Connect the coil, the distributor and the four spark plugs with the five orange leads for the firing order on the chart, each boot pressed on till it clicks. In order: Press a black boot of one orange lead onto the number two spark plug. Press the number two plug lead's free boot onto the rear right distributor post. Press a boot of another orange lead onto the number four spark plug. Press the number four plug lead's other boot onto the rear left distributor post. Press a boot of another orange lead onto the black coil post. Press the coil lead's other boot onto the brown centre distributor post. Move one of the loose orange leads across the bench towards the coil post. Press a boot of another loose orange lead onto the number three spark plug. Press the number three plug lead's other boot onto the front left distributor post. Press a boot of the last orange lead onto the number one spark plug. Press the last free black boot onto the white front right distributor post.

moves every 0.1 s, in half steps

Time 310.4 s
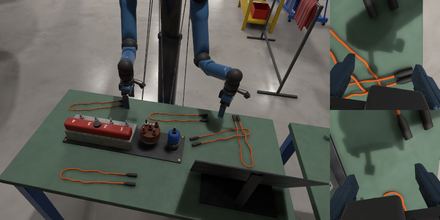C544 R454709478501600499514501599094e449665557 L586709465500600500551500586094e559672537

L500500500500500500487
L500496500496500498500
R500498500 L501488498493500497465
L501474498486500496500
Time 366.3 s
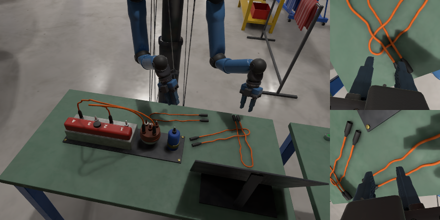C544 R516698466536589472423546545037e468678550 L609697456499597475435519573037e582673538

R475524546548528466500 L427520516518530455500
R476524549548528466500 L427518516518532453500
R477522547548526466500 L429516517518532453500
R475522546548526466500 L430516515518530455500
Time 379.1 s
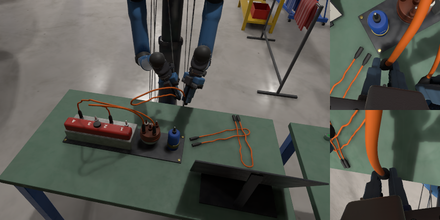C544 R519686466546587484413548508016e470675540 L528674445475590463433511573017e559669528

R418454472445470535500 L478480519499472513500
R416456472448472538500 L478482519499474513500
R420460469454476539500 L482486512498476514500
R425466462460478537500 L479490502496478514500
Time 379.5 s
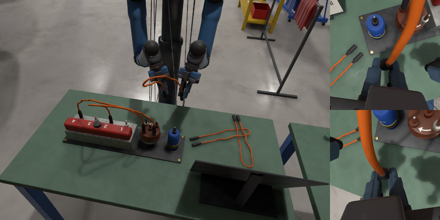C544 R501676459529586458405520476016e468676543 L523671448474586457419505558017e557671532

R434480451468484532500 L481498485497482512500
R446494439476488524500 L481506465496486509500
R461508426485492515500 L482516442497492507500
R471518417492498508500 L483522425498498505500
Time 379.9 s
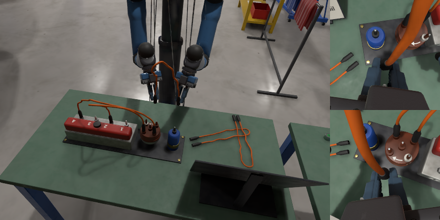C544 R491676445519583447406501467016e467675540 L519673439473584453414500550017e556670530

R477526413497500503500 L485526417496500505500
R481530419 L486528419
R487532435498500499500 L490530434497500503500
R491532452 L491530450
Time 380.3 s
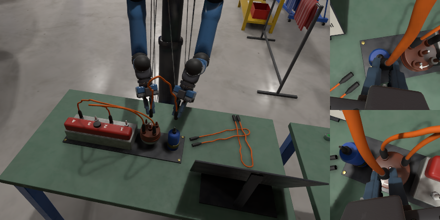C544 R487683429519582446406500467016e466672531 L516680422471582451414499550017e554665522

R495528472 L496528470
R498524486 L498522486
R500518496 L500518496
R500512500 L500512500
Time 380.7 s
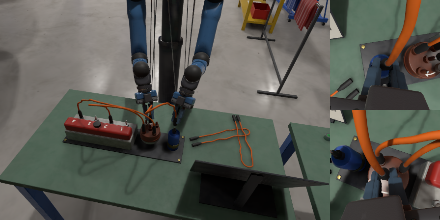C544 R486688426519582446406500467016e466672530 L516685419471582451414500550017e554663520

hold
hold
hold
hold
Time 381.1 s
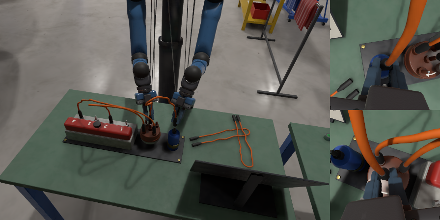C544 R486688426519582446406500467016e466672530 L516685419471582451414500550017e554664520

hold
hold
hold
hold
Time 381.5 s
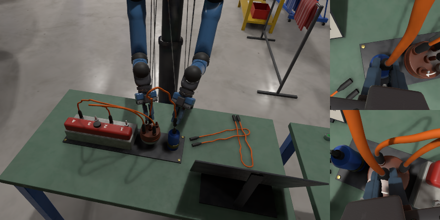C544 R486688426519582446406500467016e466672530 L516685419471582451414500550017e554664520

hold
hold
hold
R500502500 L500502500
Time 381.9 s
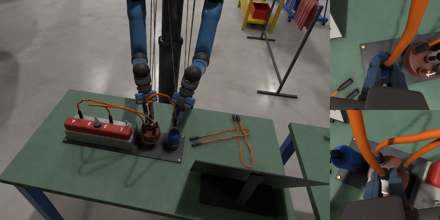C544 R486688426519582446406500467016e466672530 L516685419471582451414500550017e554664520

R500508500504500502500 L500506500
R500512500506500501500 L500512500503500499500
R500516500506500501500 L500518500
R498526499504500502500 L500526500
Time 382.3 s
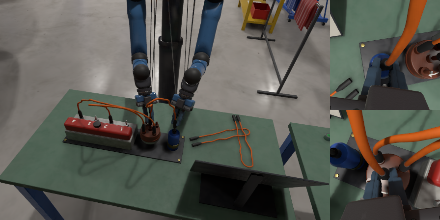C544 R486692425518584449406500467016e466671529 L516689419471583452414499550017e554664520

R500534500 L500534500501500498500
R501536503 L499536502
R500538500 L499536502500500500500
R500536500 L500534500
